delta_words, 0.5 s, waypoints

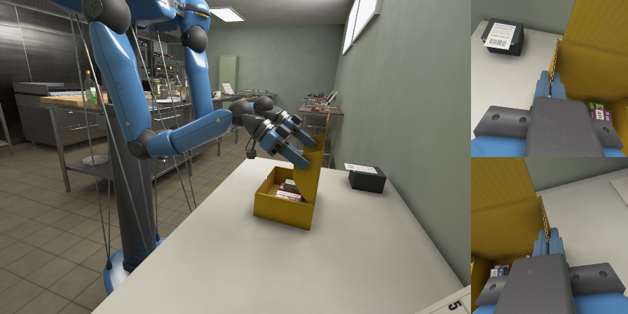R 194 205 580, 78 51 -35, -41 0 -91, 7. L 287 206 800, 80 51 -31, -36 0 -93, 7. Base. Camera 400, 2 32 95, 100 -5 0

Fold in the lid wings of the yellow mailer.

R left 30 down 20 away 14 tipnear 7 cw 3 tipright 17 close 6 L left 31 down 21 away 11 tipnear 8 ccw 3 tipright 17 close 6 B500500500
